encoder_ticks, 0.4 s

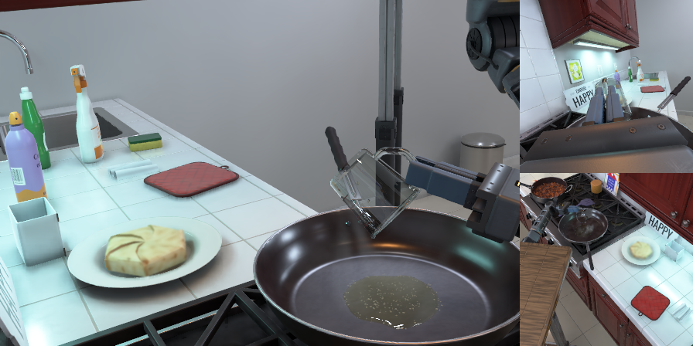R joints -22 63 46 52 36 90 78, 955 -150 233, -26 -94 22, -96 27 0, 9. Torso joints 343. Camera 1618 -144 471, -90 -28 -34, -28 96 -6
1794,2764,2576,2636,2456,3069,2937,9,343

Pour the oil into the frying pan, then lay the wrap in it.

1784,2785,2603,2672,2495,3047,2911,0,343
